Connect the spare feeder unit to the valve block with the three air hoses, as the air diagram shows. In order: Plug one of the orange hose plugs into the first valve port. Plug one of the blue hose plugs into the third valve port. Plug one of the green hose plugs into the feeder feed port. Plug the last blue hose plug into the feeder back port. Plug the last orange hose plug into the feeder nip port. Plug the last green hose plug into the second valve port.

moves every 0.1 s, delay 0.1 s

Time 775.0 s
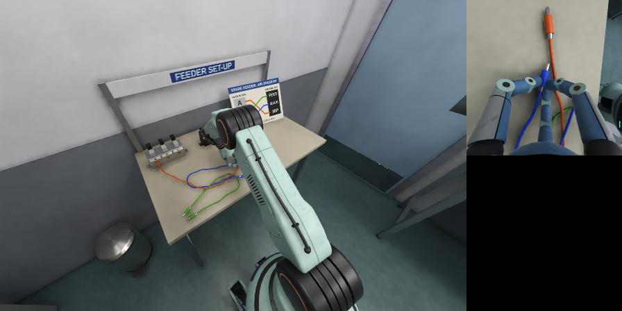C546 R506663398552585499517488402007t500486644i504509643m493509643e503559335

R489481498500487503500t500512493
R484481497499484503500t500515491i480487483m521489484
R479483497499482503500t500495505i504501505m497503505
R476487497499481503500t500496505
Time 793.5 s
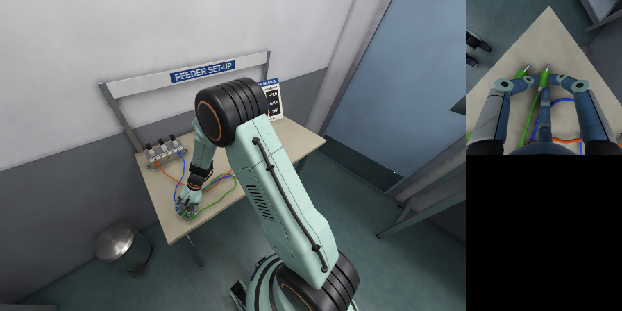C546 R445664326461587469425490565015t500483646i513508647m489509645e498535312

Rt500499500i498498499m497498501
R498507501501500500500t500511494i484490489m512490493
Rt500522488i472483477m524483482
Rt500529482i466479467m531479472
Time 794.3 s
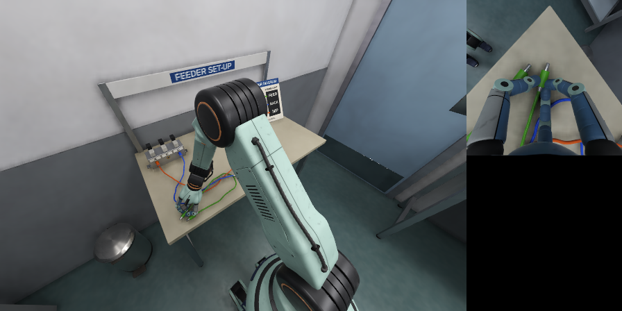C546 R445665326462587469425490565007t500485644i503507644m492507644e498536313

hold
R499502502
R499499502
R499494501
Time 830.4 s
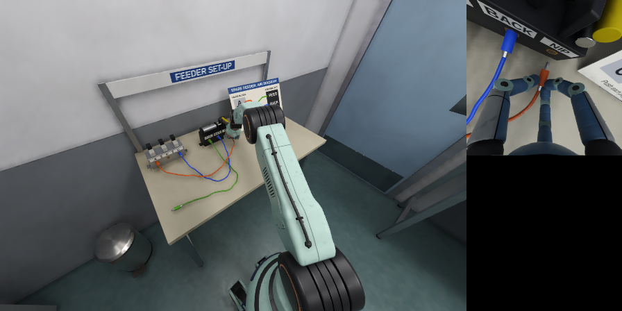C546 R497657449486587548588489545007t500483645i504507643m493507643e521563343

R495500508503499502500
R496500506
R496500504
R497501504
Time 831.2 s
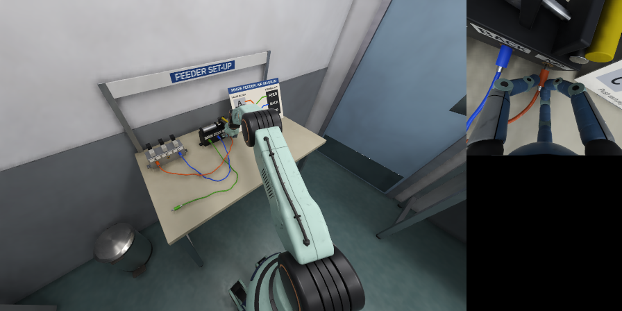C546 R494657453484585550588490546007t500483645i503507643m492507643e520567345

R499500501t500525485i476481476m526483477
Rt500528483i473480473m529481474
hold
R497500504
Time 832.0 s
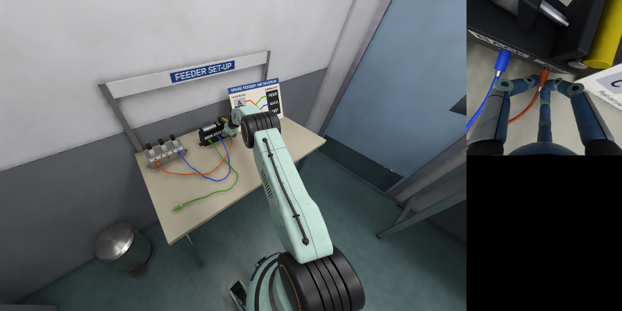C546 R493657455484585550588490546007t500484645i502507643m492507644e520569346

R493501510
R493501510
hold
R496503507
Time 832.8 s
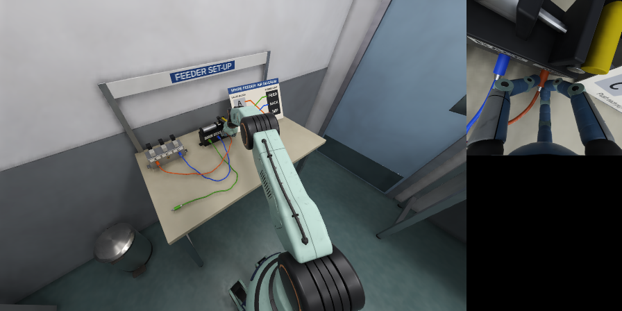C546 R492657456484585550588490546007t500484645i502507643m492507644e519571347

R501501498
hold
R501501499t500525485i476481476m526483477
Rt500527482i473479472m528481473
hold
Rt500527483i473481473m528481474
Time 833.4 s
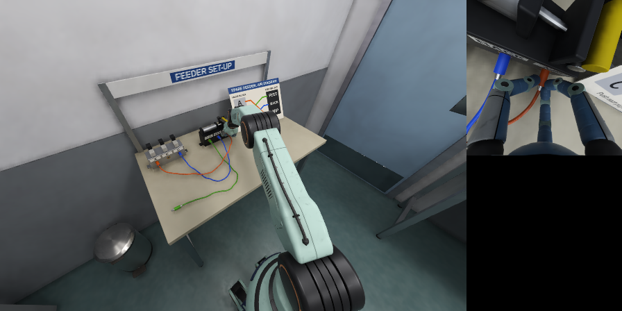C546 R492657455484585551588490546006t500484645i503507644m493507643e520569346

Rt500518489i483486483m519487484
R501501500t500500498i504499498m498499498
R501501499499500500500t500487502i521508503m482508503
R502500498t500485502i523509503m479509503
R503498496t500484502m478510504
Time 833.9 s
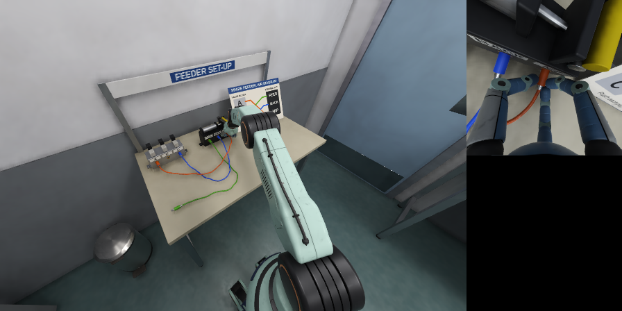C546 R493657455484585550588490546020t500478645i512509644m486509644e520570346

R503496494t500493501m490505502
R505491492t500499500i507502501m498501500
R507487488t500502500i503501501
R506483483500497499500i501500501m502499500
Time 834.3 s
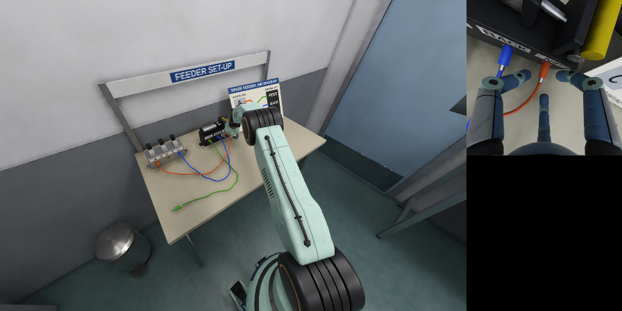C546 R494655452483585550588490546048t500468647i527516646m472516647e521565344

R503483476500494498500
R496485465499491497500
R489487457499488496500
R484489453499487496500
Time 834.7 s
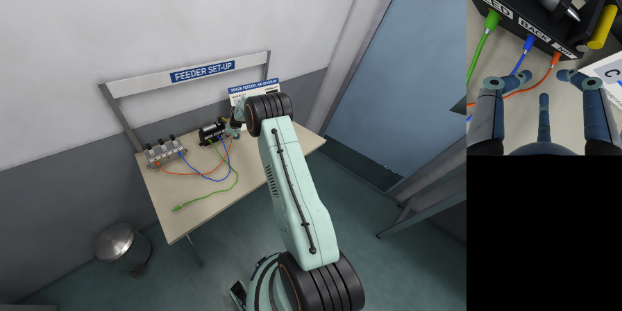C546 R494648439481585549583487555047t500469647i527516647m473515647e521552337

R481492452499486496500
R479494453499485496500
R479496454499485497500
R479497454500485497500
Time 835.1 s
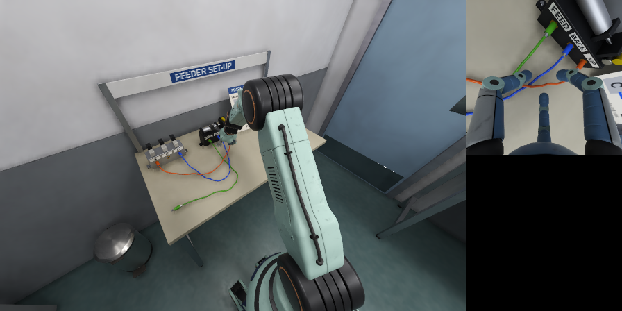C546 R486644418476586544568482571046t500469647i527516647m473515647e519538326

R478498454500484496500
R477499454499484496500
R476500454499483497500
R477501455499483497500
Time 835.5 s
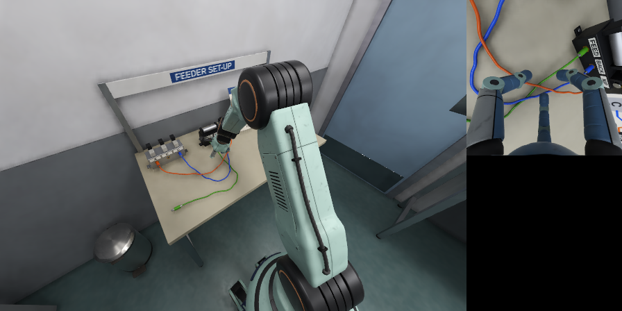C546 R476643398471588539548479585046t500469647i527516647m473515647e517530316

R477501456498483498500
R477501456498482499500
R477503456498481499500
R477503458498482499500
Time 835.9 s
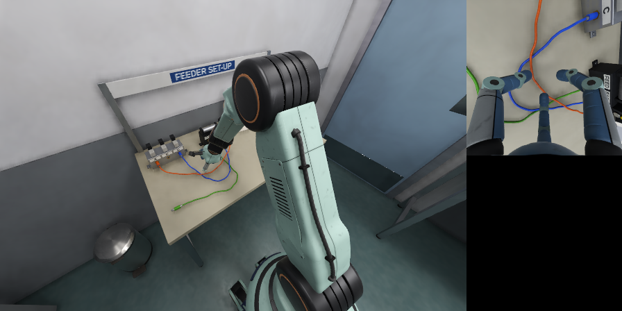C546 R465644378465589529524479595046t500469647i527516647m473515647e515525308

R477504459497482500500
R477505459497482501500
R478506460497482501500
R478507461496482502500
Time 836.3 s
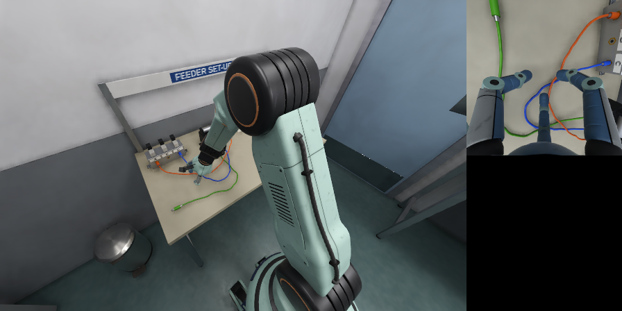C546 R455646359458590516497481598046t500469647i527516647m473515647e512523304

R479508463496482502500
R479512462496482503500
R479514464495483503500
R484517473495487503500
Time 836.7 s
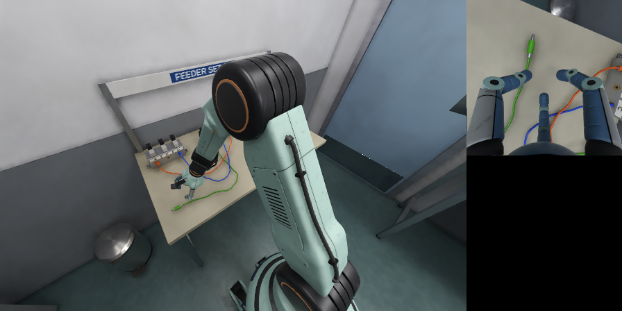C546 R445650342453589499471486595046t500469647i527516647m473515647e508524303

R490518483496491502500
R495511492498495501500
R499503497
hold
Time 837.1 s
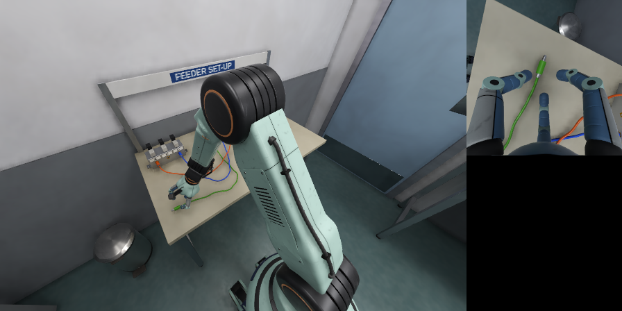C546 R441656335452587490461489591046t500469647i527516647m473515647e503528306

R500500500
R499502500t500505500i495497500m505497500
R493508497499499500500
R488515494499498500500t500505500i495497500
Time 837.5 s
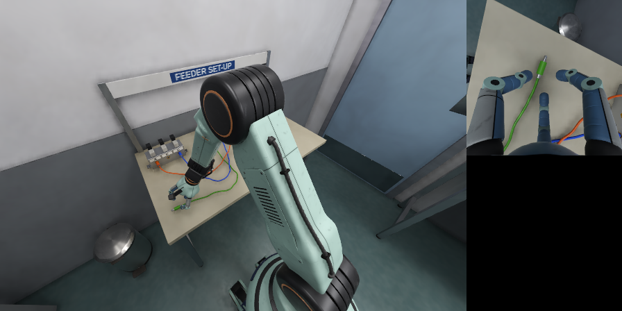C546 R441657335452587490460489591042t500471647i525515647m475514647e503529306

R489519495500498500500t500505500i494497500m505497500
R492518497t500505500i495497500m505497500
R496513498500499500500t500505500i494497500m505497500
R499508499t500505500i494497499m503498500
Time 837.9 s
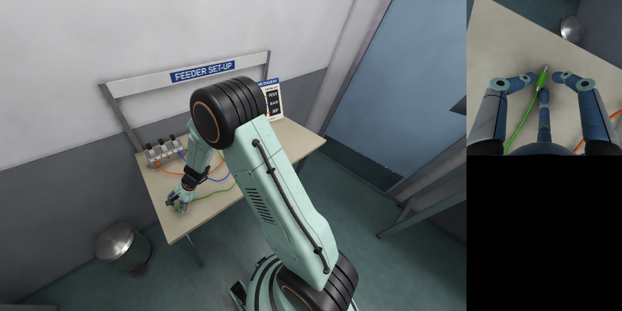C546 R436664333452587488458490590027t500477647i519511647m484510645e497534309

R500506500t500505500i494497500m501498502
R500506501i495497500
R500506502t500504501i495497500m500497502
R500507502t500499500i495497499m495500501
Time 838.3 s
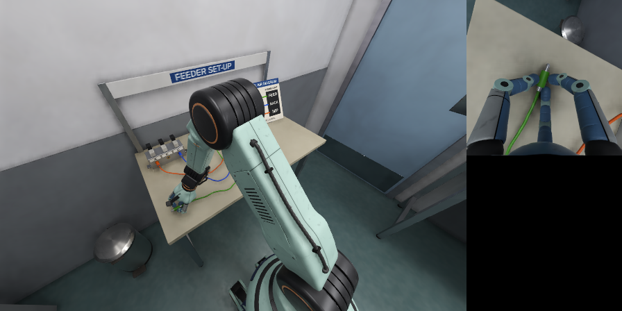C546 R436664333452587487458490590016t500482646i513508647m489509645e496535310

R500507502i495497499
R500508503t500501500i499499499m497498501
Rt500512496i486491491m511490494
Rt500517493i480488486m517487490
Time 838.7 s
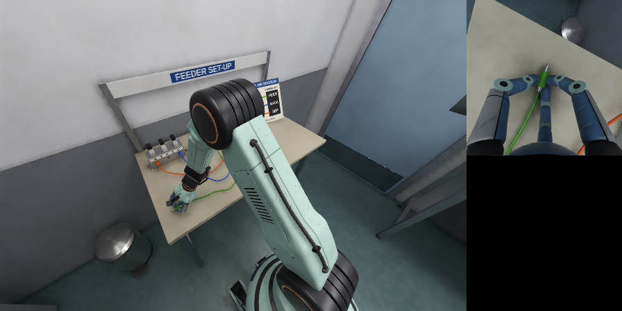C546 R437665333452587487458490590013t500483645i511506647m490509645e496535311

R500508502
Rm516487489
Rt500516493i483487487m516487488
Rt500516492i483486486m517486487
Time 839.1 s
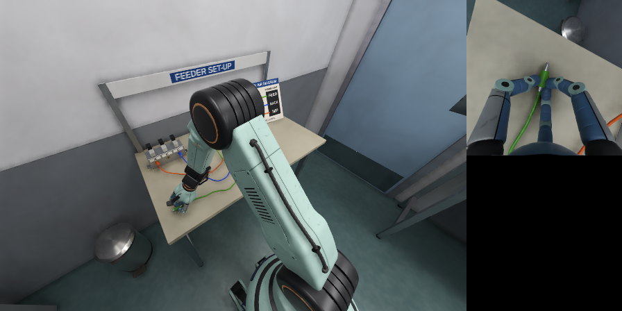C546 R437665333452587487458490590008t500485645i506507645m492509645e496535311

R500507502t500517491i482486485m518486486
R500504503t500518491i481485484m519485485
R500501503
R500495502
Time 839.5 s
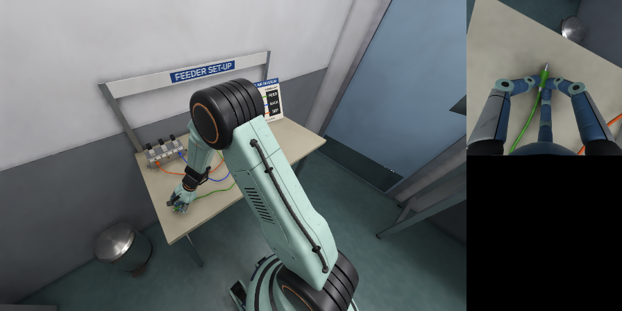C546 R437665333452587487458490590008t500485645i505507645m493509644e497535311

R499490501501501500500t500519490i480485483m519484484
R499485501502504501500t500520489i480484482m520484484
R500484502504508501500t500521489i479484482m520484483
R498481508505513502500
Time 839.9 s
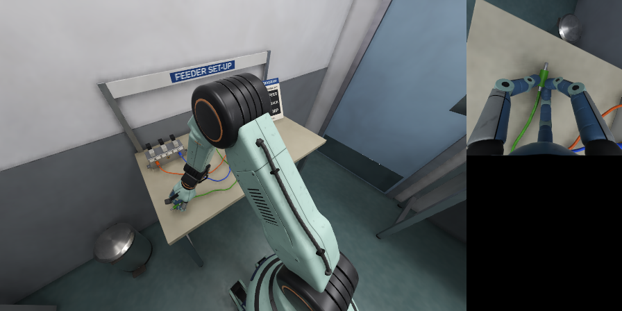C546 R437660333451587491462488592007t500484645i505507644m493508644e499532308

R495480514506517502500
R494483519506518502500
R493487522505518501500
R492491525504519500500t500522487i478483480m522483481
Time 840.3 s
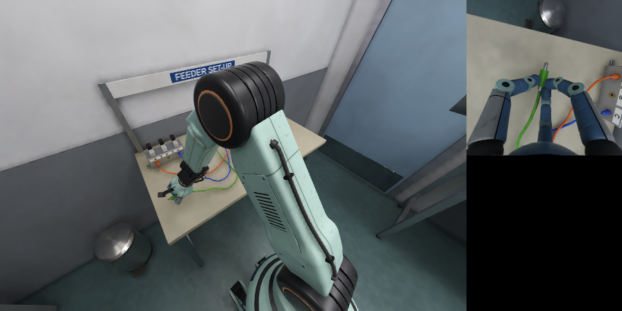C546 R435652341449585511486480597007t500484646i505507644m493508644e502527302

R490493527504519500500t500521488i479484482m520484483
R489495527503519500500t500524486i476482478m524482480
R490496527502519500500t500526484i474481474m526481476
R490497528502519500500t500528483i472480472m528480474
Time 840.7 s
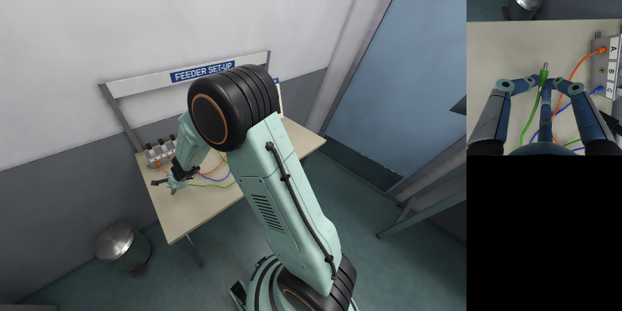C546 R431650353455585528514476596007t500484646i504507644m493508644e499527301

R489499528502519500500t500528482i472480471m528479473
R488500527502519501500t500529481i471479470m529479472
R489500527502519502500
R489501526502519502500
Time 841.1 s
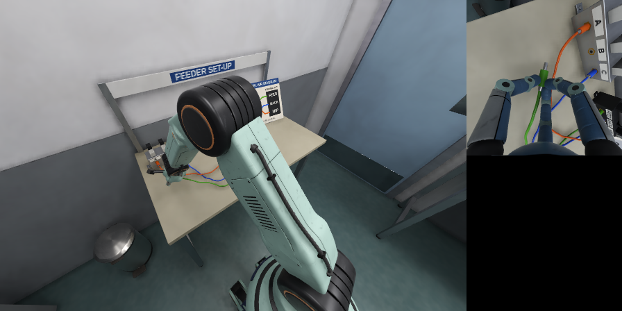C546 R427650365465584542541474587007t500485645i504507644m493508644e494532303

R488502526501519502500
R488503527500520502500
R489504526499519502500
R489505525498518502500
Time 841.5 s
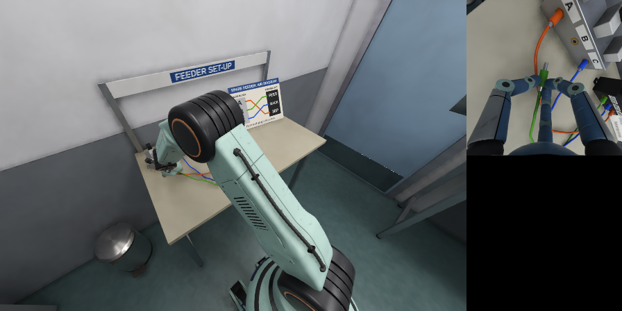C546 R423651377476583550566476571006t500485645i504507644m493508644e488539307

R489506525497519503500
R489507524495518504500t500524486i476482478m524482479
R489508522494517504500t500520489i480484483m520484484
R490508518495514504500i480484482
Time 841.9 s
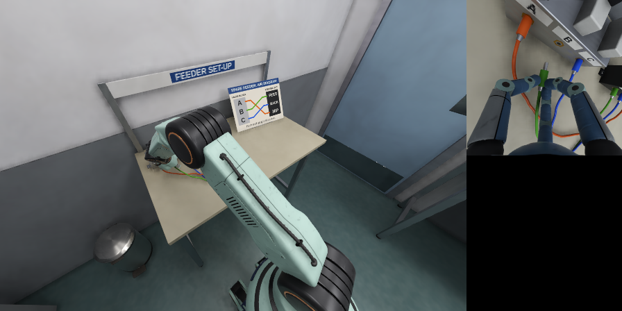C546 R418654387486586550584483552006t500485645i504507644m493508644e482549312

R492506513496510504500m520484483
R496503506
R499500501500501501500
R500499500
